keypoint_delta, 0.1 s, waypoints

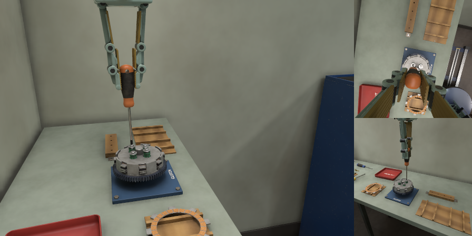R -119 124 661, 0 100 1, 96 0 30, 31. Base. Camera 395, 0 32 95, 100 0 0

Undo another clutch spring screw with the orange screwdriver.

R500502501513500493489500504 B500500500
